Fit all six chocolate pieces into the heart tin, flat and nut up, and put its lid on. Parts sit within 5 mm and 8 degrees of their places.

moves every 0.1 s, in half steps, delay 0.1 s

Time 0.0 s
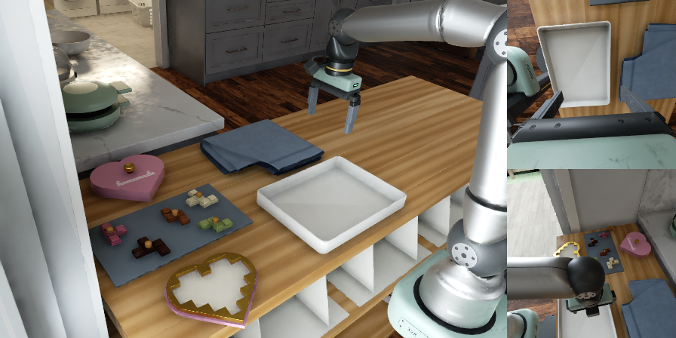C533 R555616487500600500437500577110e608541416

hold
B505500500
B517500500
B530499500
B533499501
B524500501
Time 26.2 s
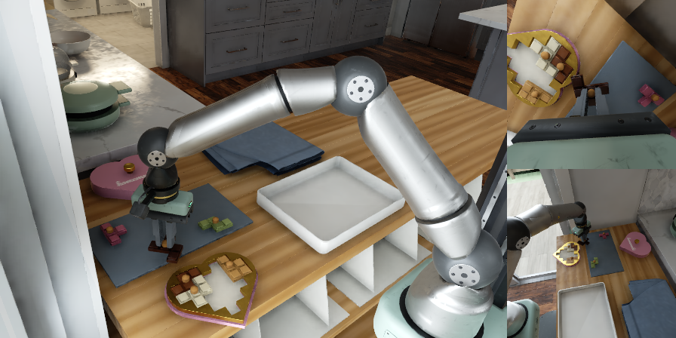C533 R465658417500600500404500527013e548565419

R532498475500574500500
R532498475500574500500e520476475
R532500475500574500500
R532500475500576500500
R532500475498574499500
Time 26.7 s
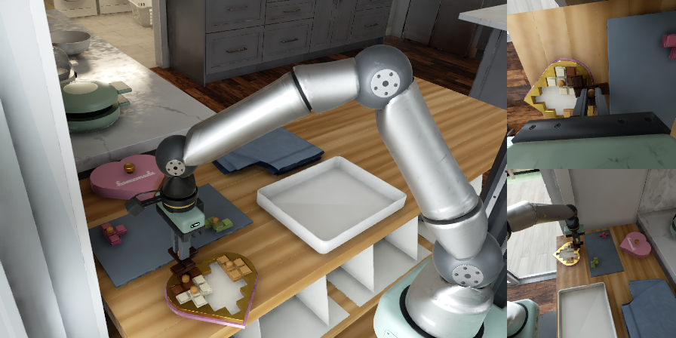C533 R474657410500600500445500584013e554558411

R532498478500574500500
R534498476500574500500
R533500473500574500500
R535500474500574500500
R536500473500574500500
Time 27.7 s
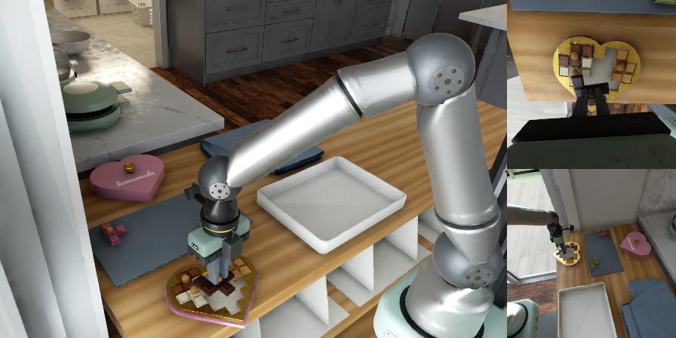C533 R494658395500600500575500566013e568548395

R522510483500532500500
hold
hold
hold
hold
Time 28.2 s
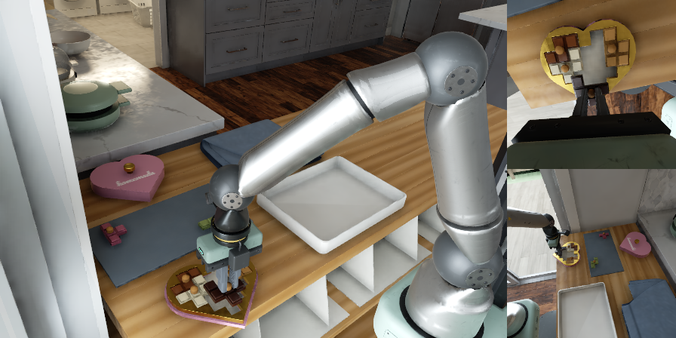C533 R498659392500600500586500550013e570546393

R500502500
R500508500
R500512500
R500512500e492504509
R500510500498502499500e492502509
R499510502
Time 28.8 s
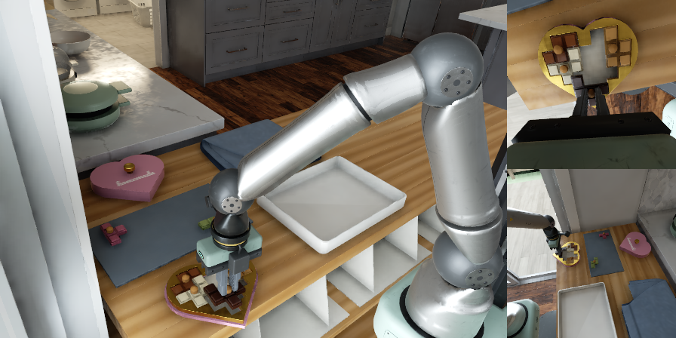C533 R498662392500600500586500551013e569547394

R500510500
R500510500
R500510500
R500512500
R500512500
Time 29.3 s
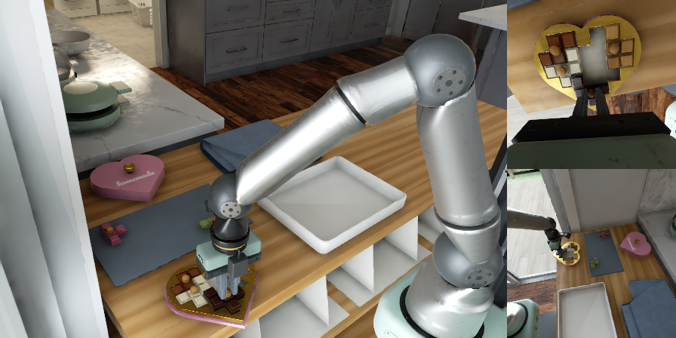C533 R498665392500600499587500550013e567548394

R498510499
R501508498
hold
hold
hold
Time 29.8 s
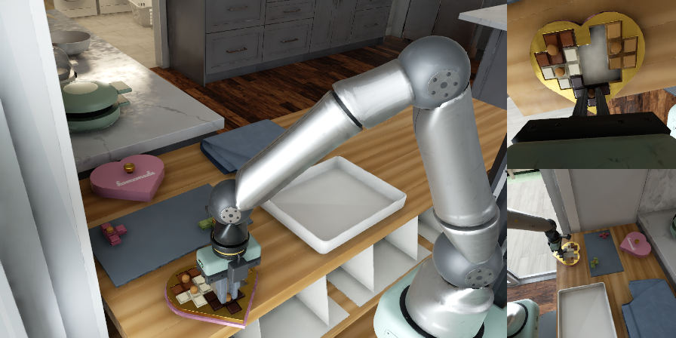C533 R498667392500600499587500550013e566548394

R500500500500500500510
R500500500500500500509
hold
hold
R495490504
R485466509500498500500
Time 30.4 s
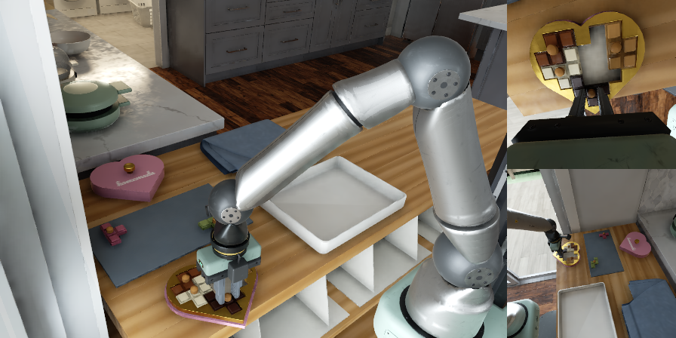C533 R498667392500600499587500550022e566548394

R462456524502498501511
R431470544503496502500
R409490559505494503500
R402498564505492503500
R402498564505492503500
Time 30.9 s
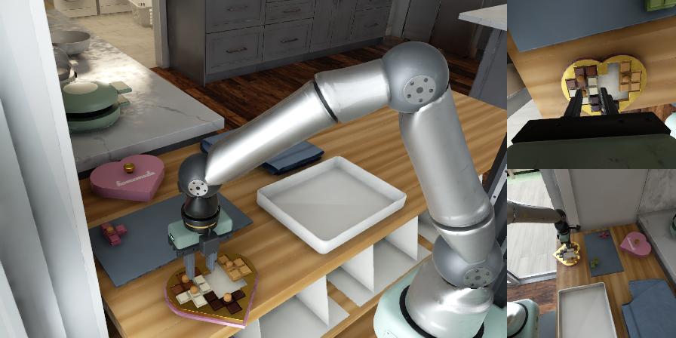C533 R481660403499600502585500553033e560551396

R401500566507492504500
R399500565506492506500
R400502563506490506500e436560531
R402502564507490504500e437568534
R400500563506492506500
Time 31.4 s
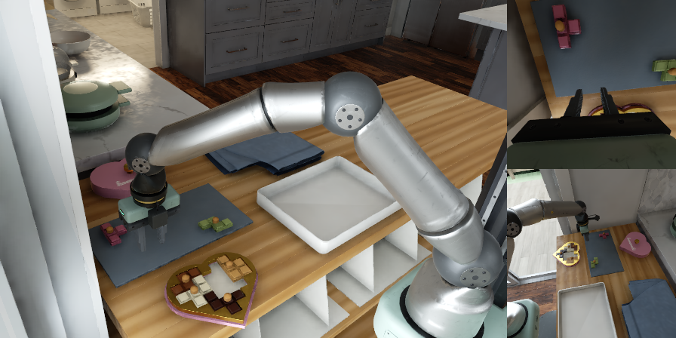C533 R454659421495600507580500560033e542566403

R405502559504494505500
R414504555504494505500
R430508546
R451514531503496502500
R468514518
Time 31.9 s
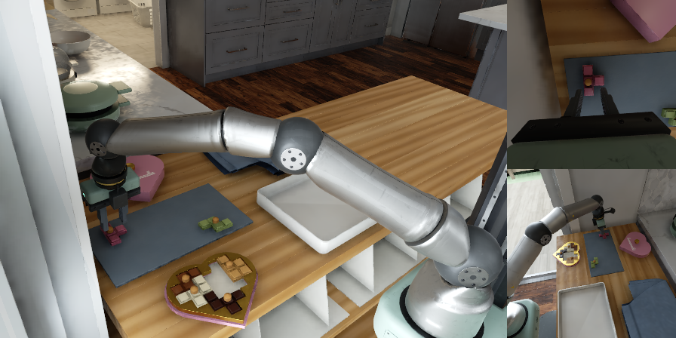C533 R431661436492599510577500564033e525590411

R486508508501500503500
hold
hold
hold
R500510500
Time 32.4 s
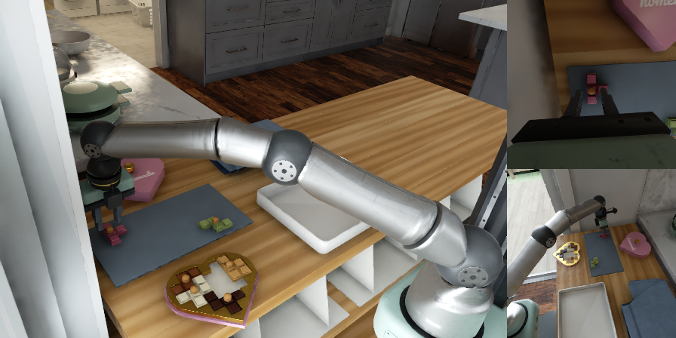C533 R428662437491599511576500565033e522597412

R499520502
R499524502
R500518500500500500467
hold
R500502500
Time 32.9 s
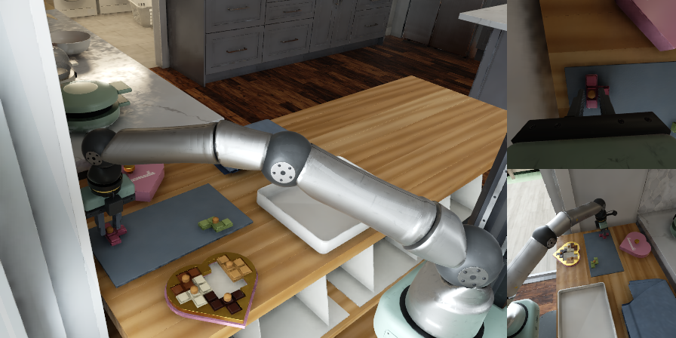C533 R428667438491599511576500565015e521598412

R500502500
R501496498500498500500
R510474495500492500500
R523452489500484500500
R548454475500472500500
R572472462500460500500
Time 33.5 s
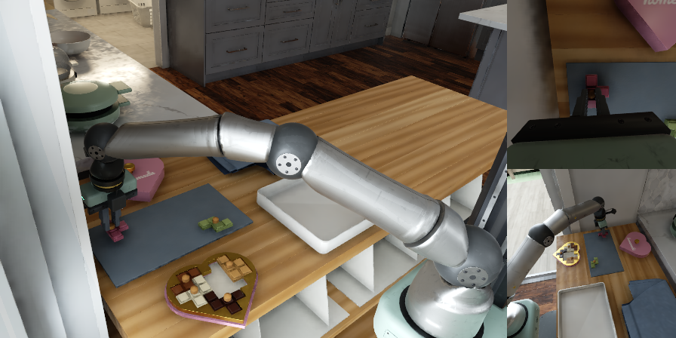C533 R431661436490599510572500570013e524591412

R588482453500450500500
R597490449499440497500
R601498447499434497500
R603500446499432497500e581432510
R603500446499430497500
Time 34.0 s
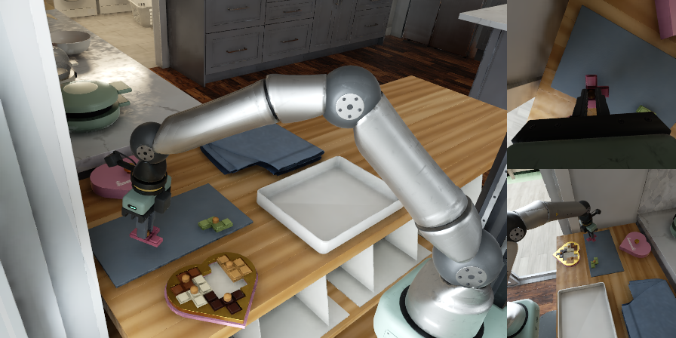C533 R454657424486599504528500596013e545564410

R602500448499430497500
R602500445500432500500
R601502447500436500500
R596502451499444497500
R586502456499456497500
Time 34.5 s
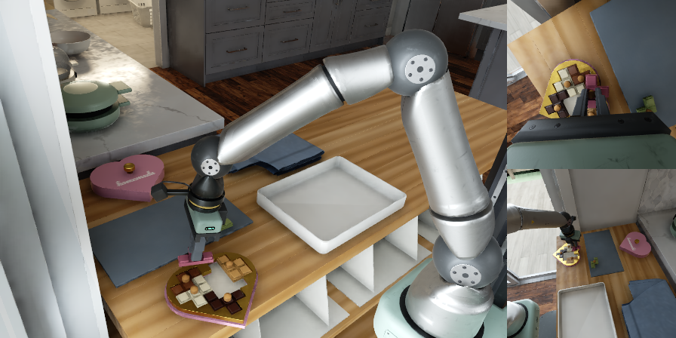C533 R483657409486599496464499593013e567550410

R566506465499468497500
R547512477499480497500
R526510488498490499500
R509504496
hold
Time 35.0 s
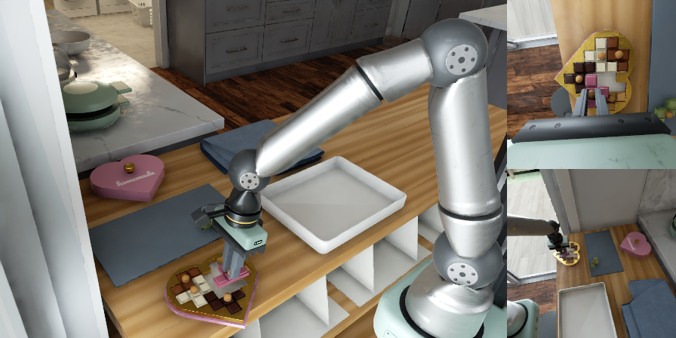C533 R499659400489599492440500580013e577545407

hold
hold
R498502499
R498508499
R500510500
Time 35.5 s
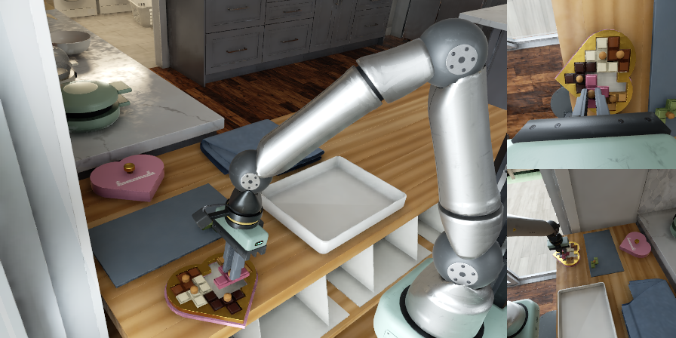C533 R499659400489599492440500580013e577545407

R500512500
R500510500
R498510499
R500510500
R500512500
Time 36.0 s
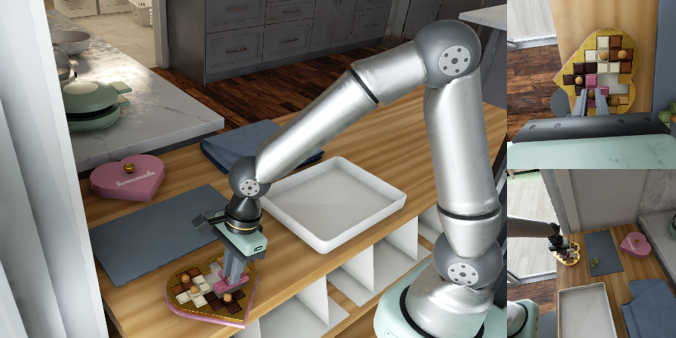C533 R499663400489599492440500580013e575546407

R500512500
R500510500
R500510500
R500510500
R501510498
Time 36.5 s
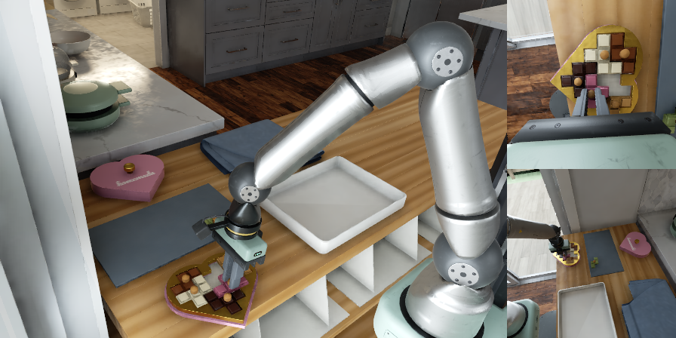C533 R499666400489599491440500580013e573547408

R503508499
hold
hold
R500500500501500498510
R500500500501500498509
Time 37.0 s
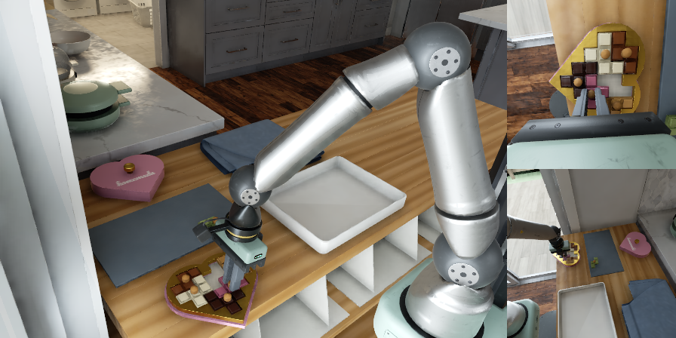C533 R499667400489599492440500580018e572547408

hold
hold
R499492502
R498468508
R494454529501500498511
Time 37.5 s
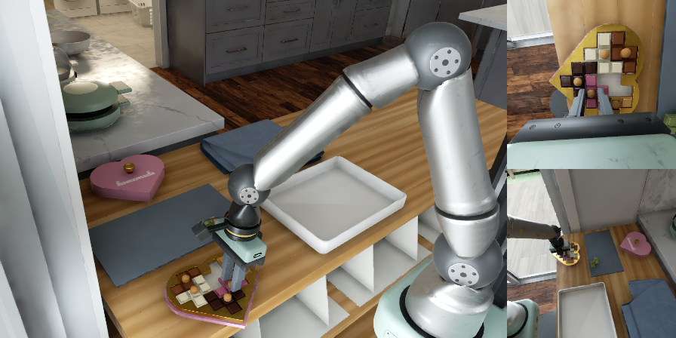C533 R499665400490599492440500580022e572547408

R485466566502498497500
R478486597503498495500e487512541
R476496607504498493500
R476498607507498493500
R474502606507496493500
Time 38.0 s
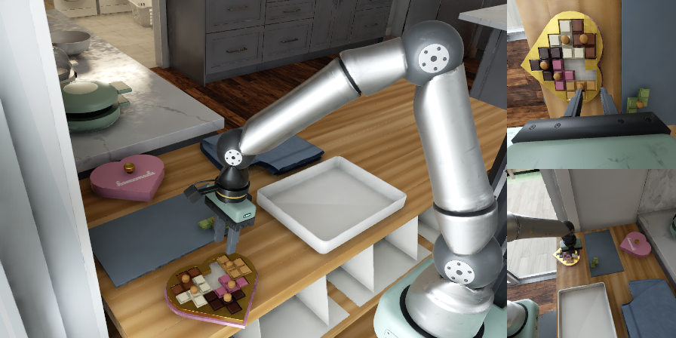C533 R494659422494600495439501579033e572548415

R477504603507498493500
R481504592506498494500
R483508574505498496500
R489516552
R493518531503500499500
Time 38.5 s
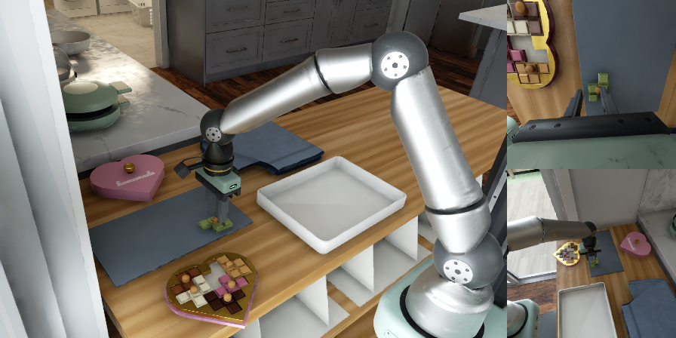C533 R489661447500600499437501578033e564555425

R497510512
hold
hold
hold
R500510500
R500520500
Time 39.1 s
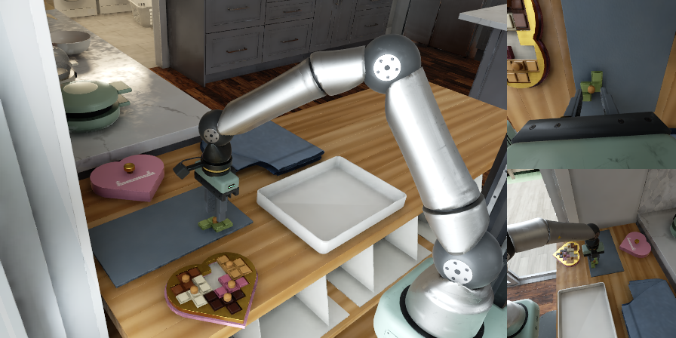C533 R488663450500600500437500578033e562557427

R500522500
R501518498500500500467
hold
R500502500
hold
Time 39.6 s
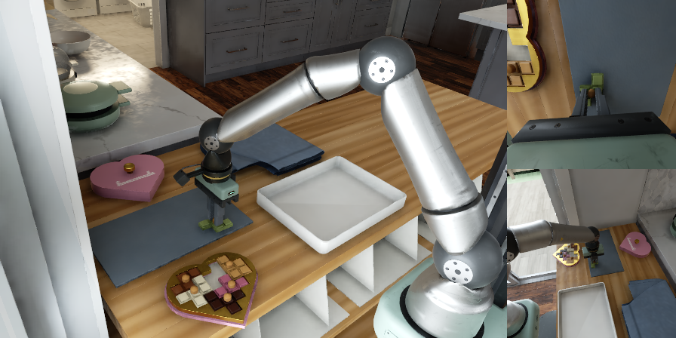C533 R488667449500600500437500578014e561559428

R500496500500502500500
R501474491500514500500
R500452477500530500500
R503454457500550500500
R502472443500564500500
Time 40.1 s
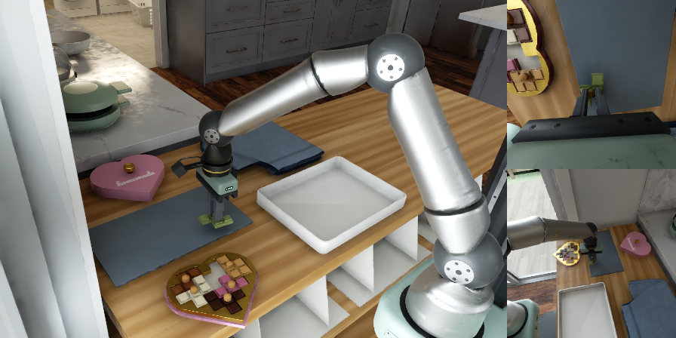C533 R488660446500600500451499587014e563556425

R503486438500570500500
R503494441498572499500e505488468
R504498444498572499500
R504498444500570500500
R503500441500570500500
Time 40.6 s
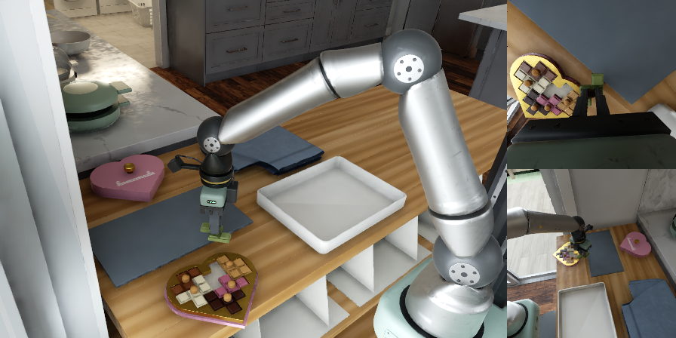C533 R489657430500600500517500599014e564552414

R503500441500572500500
R504500437500570500500
R505502435500566500500
R503508445500552500500
R501512461500534500500
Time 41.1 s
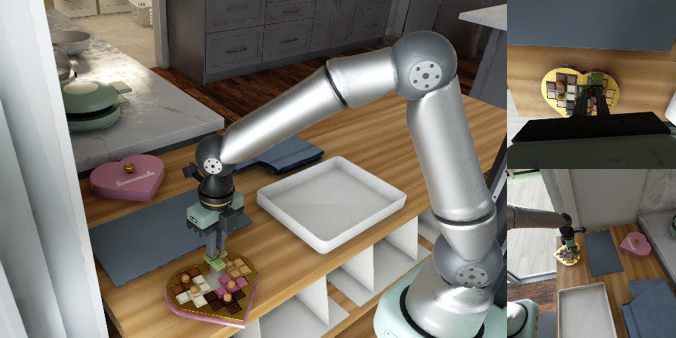C533 R490658412500600500573500569014e565549403

R501510479498516499500
hold
R500498500499500502500
hold
R500500500
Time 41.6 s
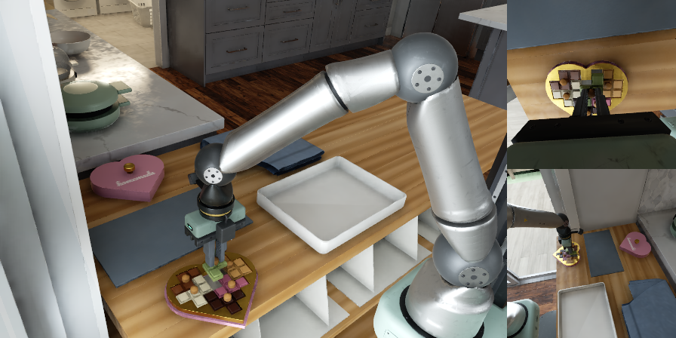C533 R491659409500600500580500560014e565549401

hold
R500504500
R500508500
R500512500
R500512500502500501500
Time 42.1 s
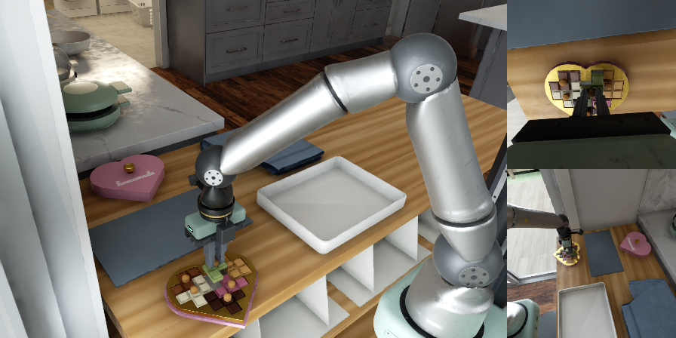C533 R490661409500600500580500560014e564550401

R502512501
R502510501
R499510502
R500512500
R500512500
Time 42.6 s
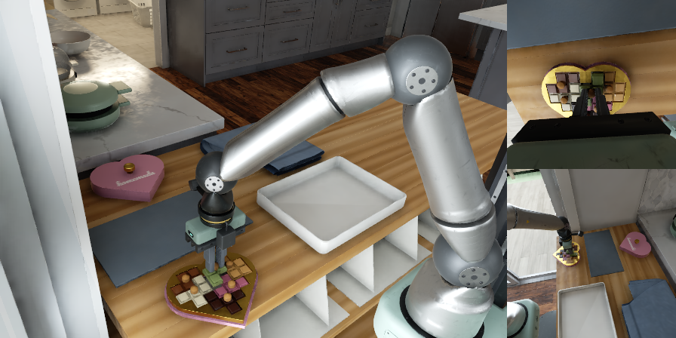C533 R490664409499600500580500560014e563550401

R500510500
R500510500
R500512500
hold
hold
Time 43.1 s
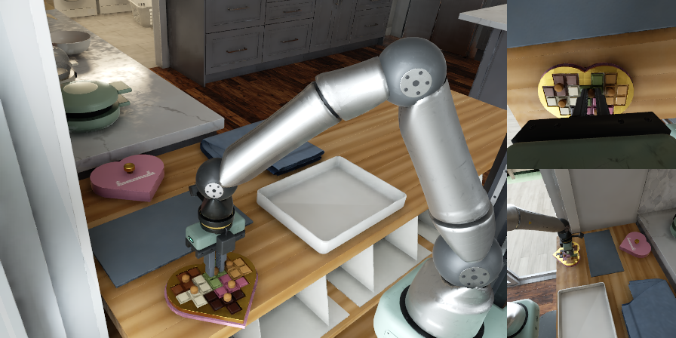C533 R490667409499600500580500560014e561551401

R500500500500500500510
R500502500500500500508
hold
hold
hold
R498480503
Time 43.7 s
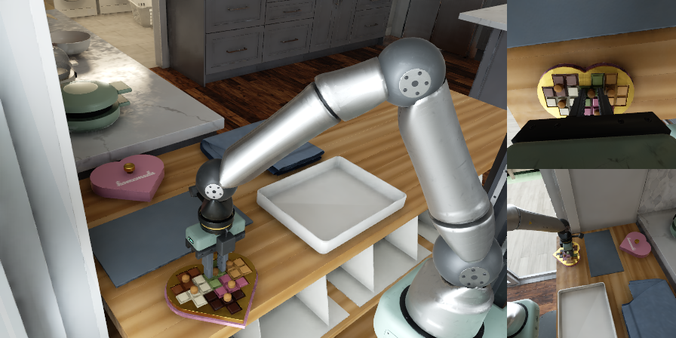C533 R490667409499600500580500560022e561551401

R495450509502498501529
R477440533505496503500
R451452564509494505500e495506520
R434472588511494509500
R430486595513492510500
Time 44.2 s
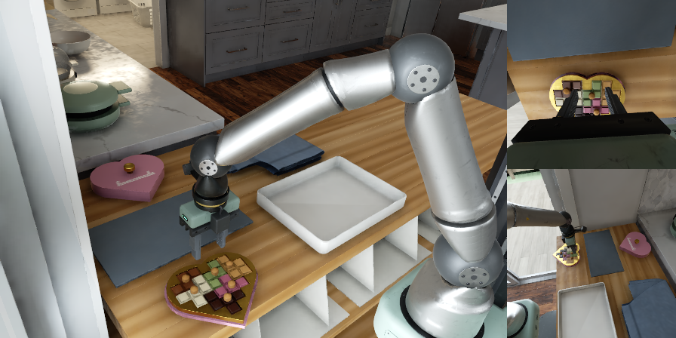C533 R485656416497600504578500563051e563550403

R428494594513490510500
R427500596513490513500
R428500599514490516500
R426500598515490514500
R426500598515490514500
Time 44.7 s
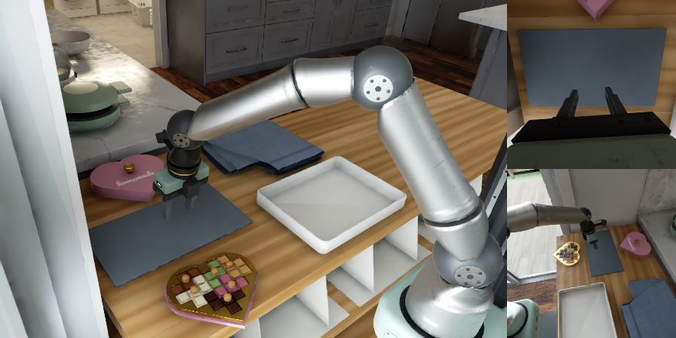C533 R465654443485598515572500569051e552559411

R425500595514488516500
R427498596514488516500e466546547
R427498596514490516500e467554550
R425500595511490516500
R425500592511490516500
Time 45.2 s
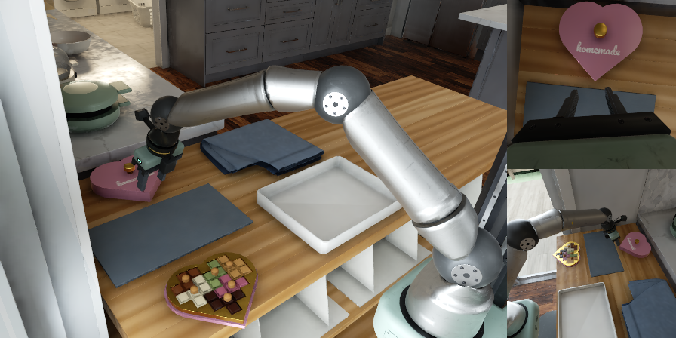C533 R445654470471592525565499576051e542572423

R431500589510492513500
R439502580508494510500
R450508563506494509500
R464516544505496508500
R479512522
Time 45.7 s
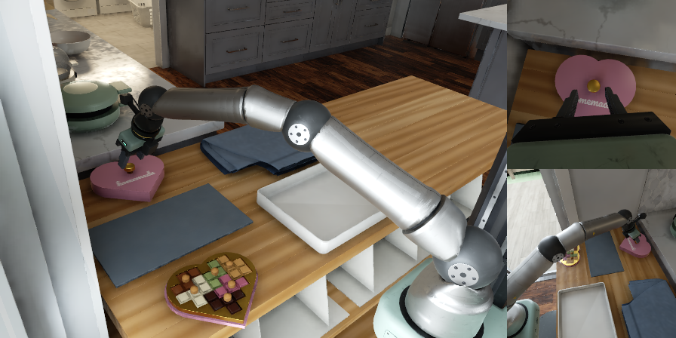C533 R428654493460587530559499580051e532594435

R490506508
hold
R500500500
hold
R500514500
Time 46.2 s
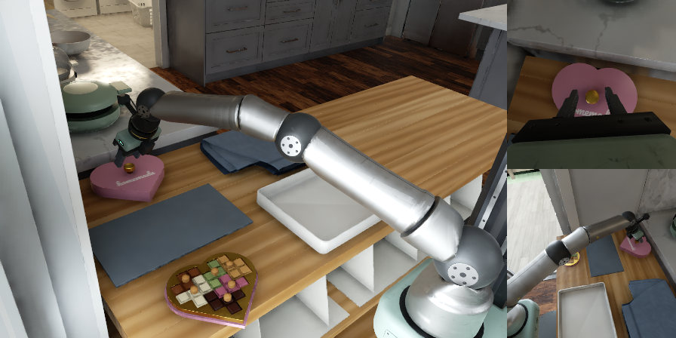C533 R425656496459586530559500581051e530600437

R500532500
R500536500
R500526500500500500460
R500514500500500500460
R498504499500500500460
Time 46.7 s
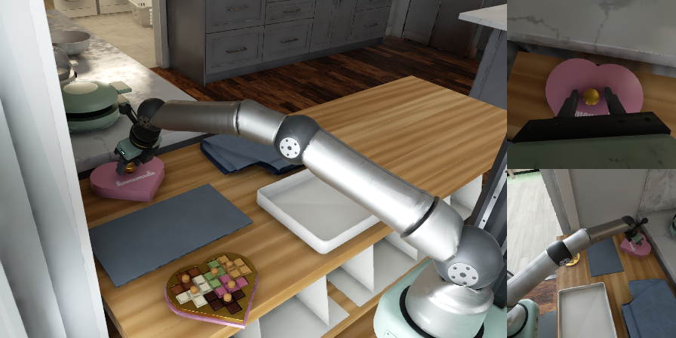C533 R425663496459586530559500581033e529601437

R500500500500500500471
hold
R504482493
R512452484
R526440462
R544454436500502500500
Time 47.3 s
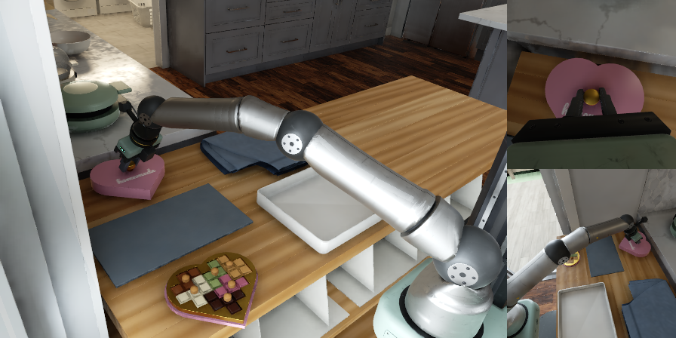C533 R426658494458586530559500581029e531597436

R559472416
R568486405
R571496400499504497500
R571500400
R571500400498504499500e550434437
